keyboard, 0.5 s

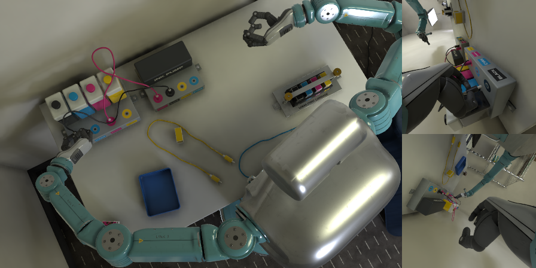R 123 1129 530, -87 28 40, -41 0 -91, 10, tips 17 29 106, 17 65 108, 6 44 74. L -407 1321 256, -37 56 74, -89 1 -46, 2, tips 18 -34 106, 18 -57 108, 6 -45 63. Base. Camera 1407, 0 98 18, 100 0 0

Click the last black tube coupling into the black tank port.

L> a1 f10 i4 j3 x2
